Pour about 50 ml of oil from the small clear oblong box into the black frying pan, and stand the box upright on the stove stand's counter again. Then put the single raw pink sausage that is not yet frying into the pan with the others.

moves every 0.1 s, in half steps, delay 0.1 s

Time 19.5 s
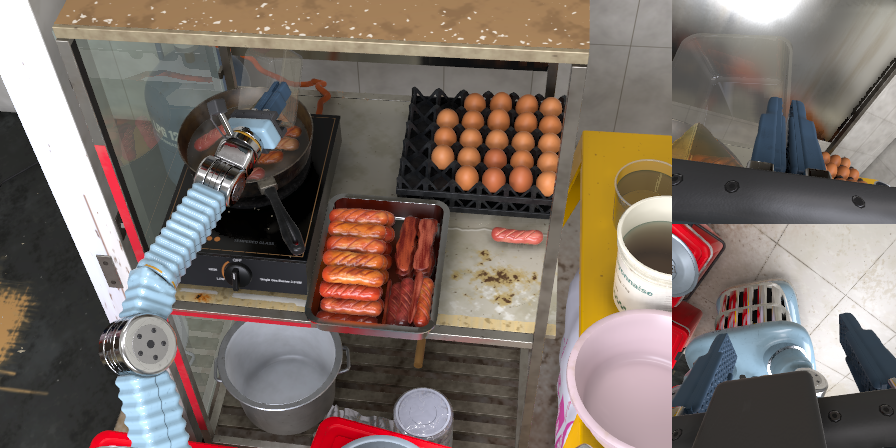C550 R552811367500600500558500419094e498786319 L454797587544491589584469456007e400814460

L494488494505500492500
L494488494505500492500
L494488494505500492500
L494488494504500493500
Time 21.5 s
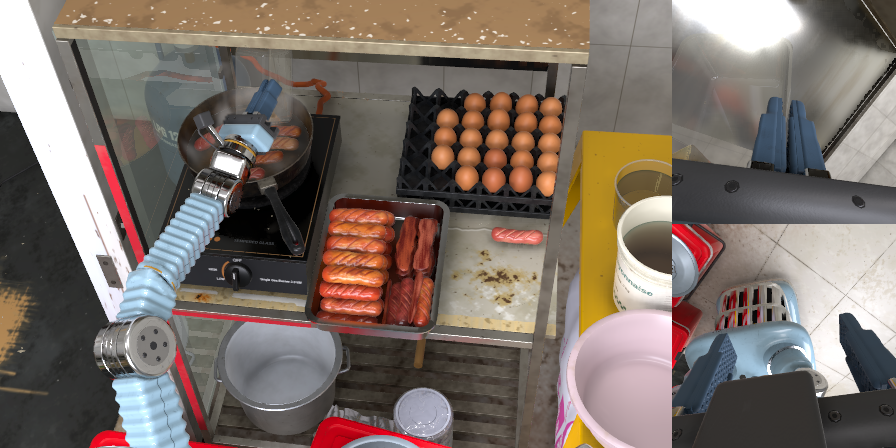C550 R552811367500600500558500419094e498786319 L451793585541476588578460453007e400811458

hold
hold
hold
hold
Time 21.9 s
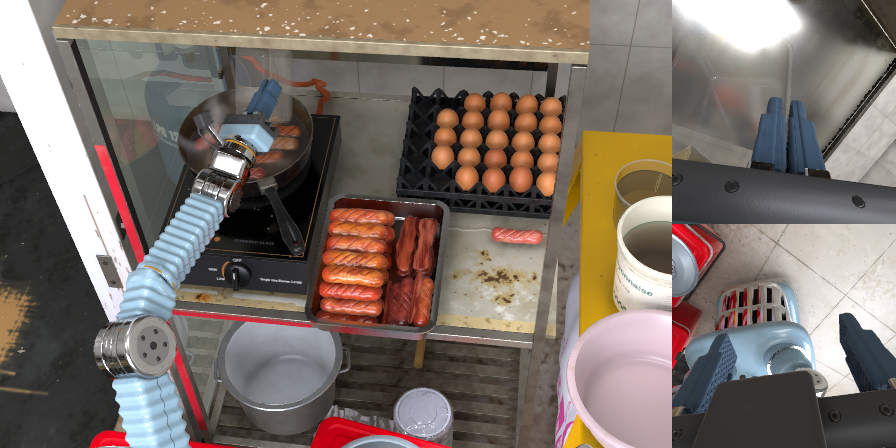C550 R552811367500600500558500419094e498786319 L451793585541476588578460453007e400811458

hold
hold
hold
hold
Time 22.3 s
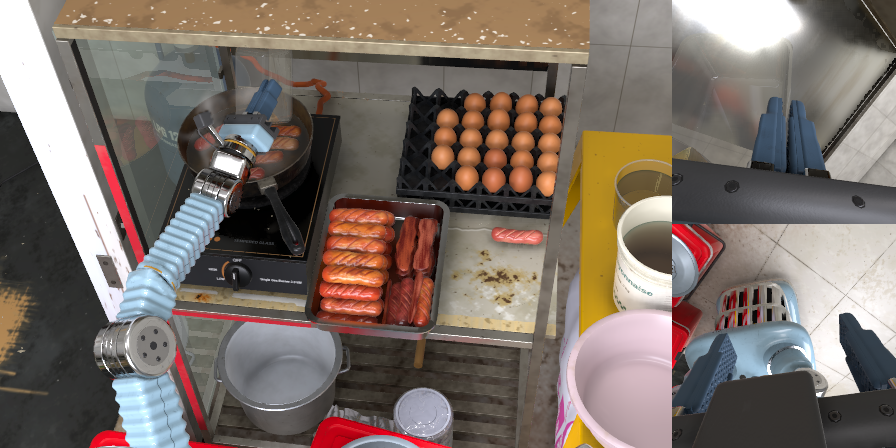C550 R552811367500600500558500419094e498786319 L451793585541476588578460453007e400811458

hold
hold
hold
hold
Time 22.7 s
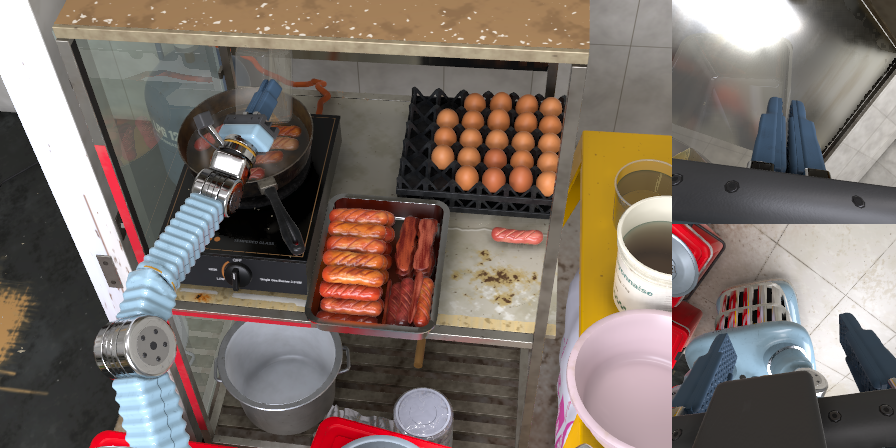C550 R552811367500600500558500419094e498786319 L451793585541476588578460453007e400811458

hold
hold
hold
hold
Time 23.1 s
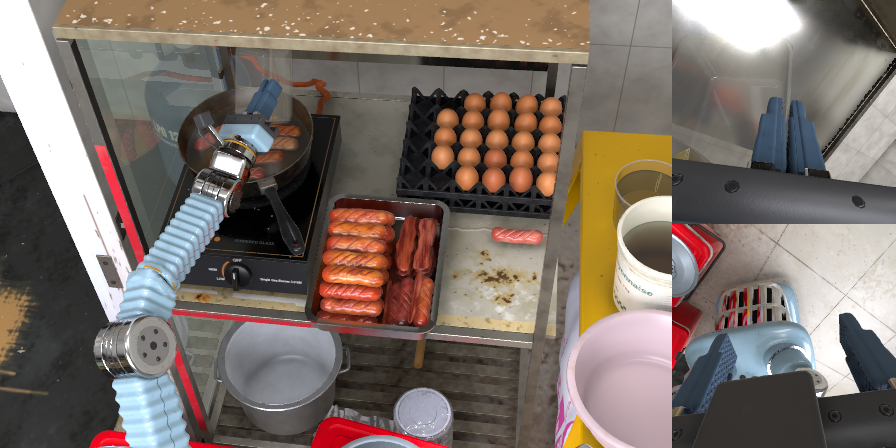C550 R552811367500600500558500419094e498786319 L451793585541476588578460453007e400811458

hold
hold
hold
hold
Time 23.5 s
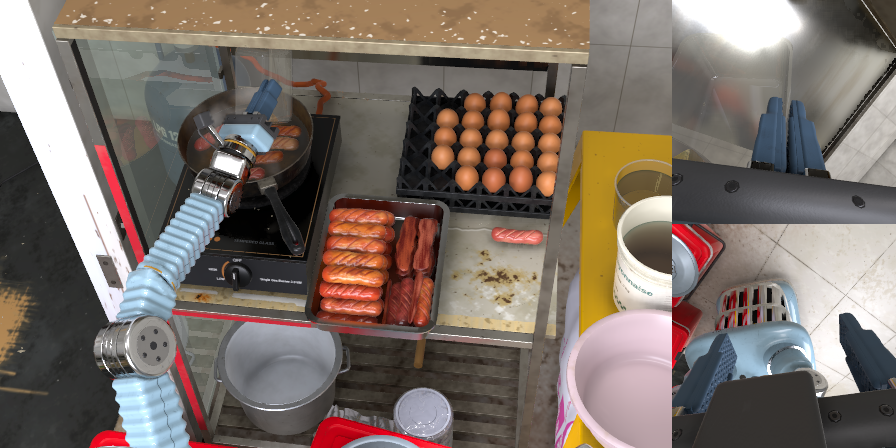C550 R552811367500600500558500419094e498786319 L451793585541476588578460453007e400811458

hold
hold
hold
hold
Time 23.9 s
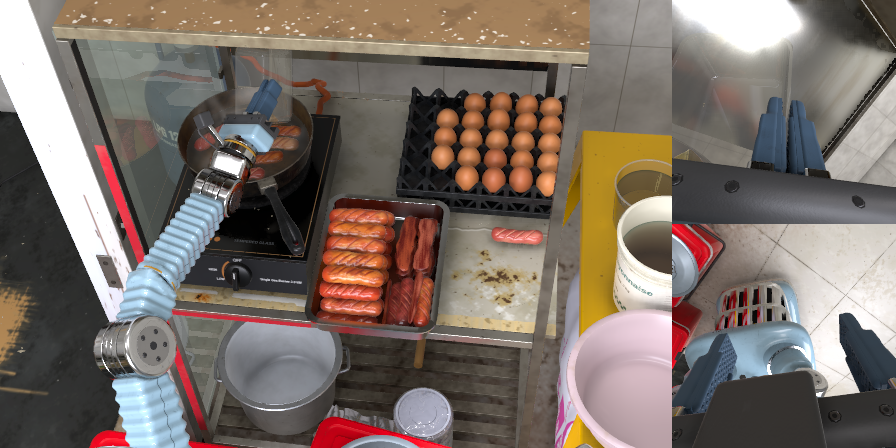C550 R552811367500600500558500419094e498786319 L451793585541476588578460453007e400811458

hold
hold
hold
hold
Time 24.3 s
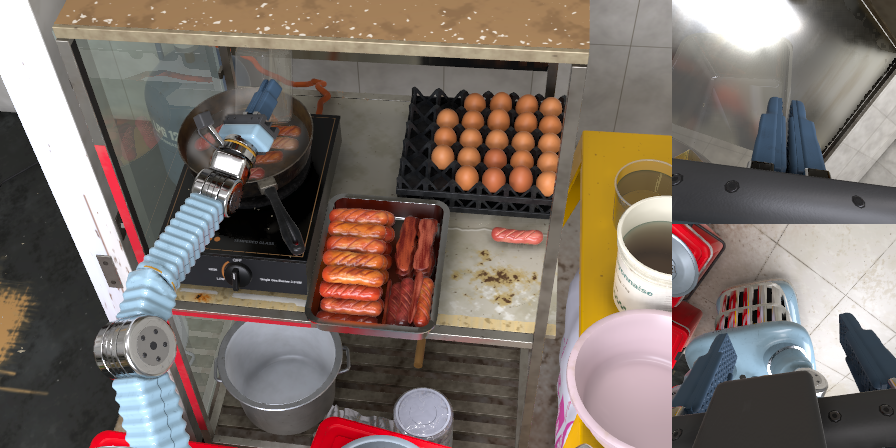C550 R552811367500600500558500419094e498786319 L451793585541476588578460453006e400811458

hold
hold
hold
hold
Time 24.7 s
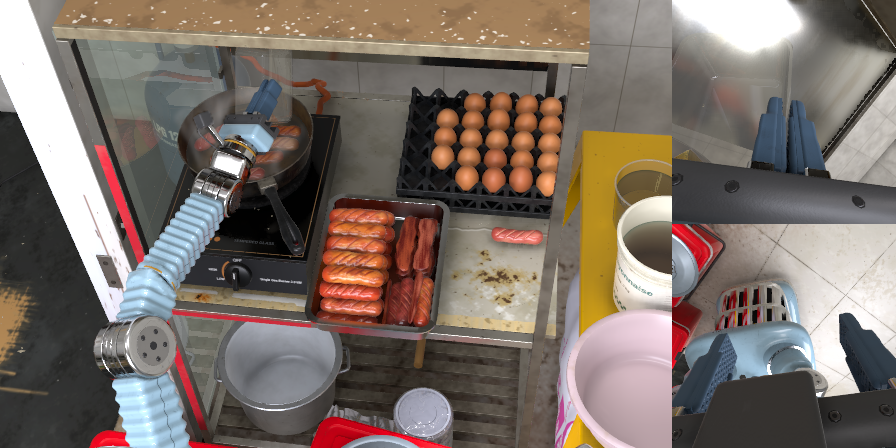C550 R552811367500600500558500419094e498786319 L451793585541476588578460453006e400811458

hold
hold
hold
hold
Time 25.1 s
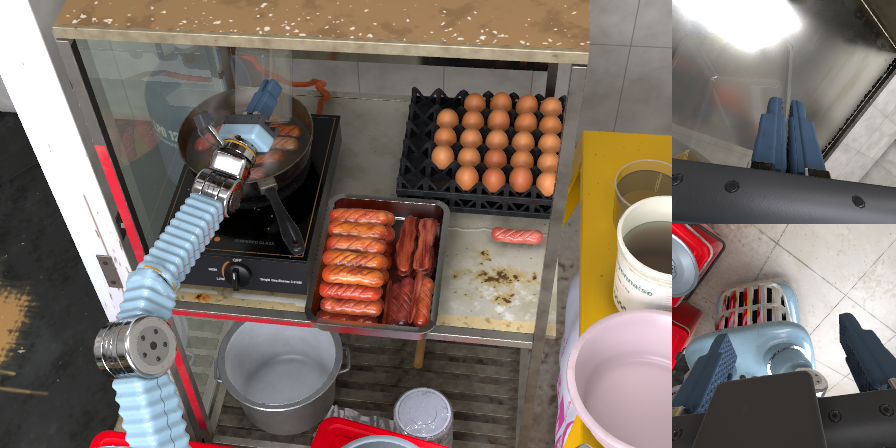C550 R552811367500600500558500419094e498786319 L451793585541476588578460453006e400811458

hold
hold
hold
hold
